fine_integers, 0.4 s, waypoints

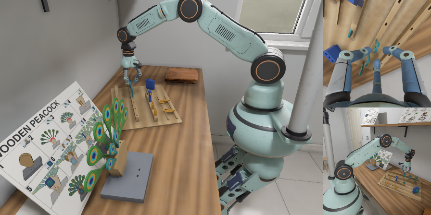R 589 -190 134, -1 0 -100, 94 34 -1, 32, tips 0 -24 147, 21 12 146, -21 12 146. Base. Camera 312 805 595, 9 -85 -52, -99 -11 2
58939,-19018,13363,-17961,-25675,34,3184,0,-2367,14679,2082,1181,14642,-2078,1230,14650,0,0,0

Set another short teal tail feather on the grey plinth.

58802,-18979,10837,-18097,-25632,-81,1602,0,-1404,14682,1404,835,14649,-1394,820,14659,-2,5,0
